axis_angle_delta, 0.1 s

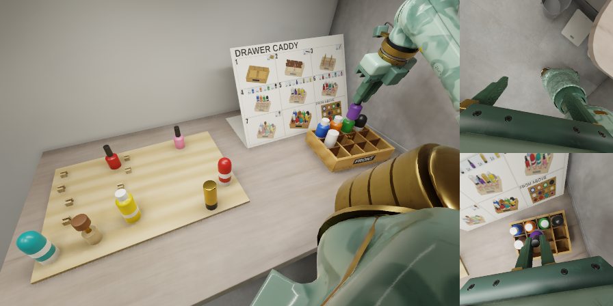R 211 -704 1007, 21 -17 -96, -60 -80 1, 15. L 362 317 997, 0 1 -100, -18 -98 -1, 110. Base. Head -52 42. Camera 158 -66 1285, 46 -58 -67, -78 -62 0

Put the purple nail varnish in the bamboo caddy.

right position: -0.6 2.7 -0.1; rotation: 0.98 0.09 0.18 0.9; gripper: 0.1
left position: 0.1 0.0 0.0
base: 0.0 0.0 0.0
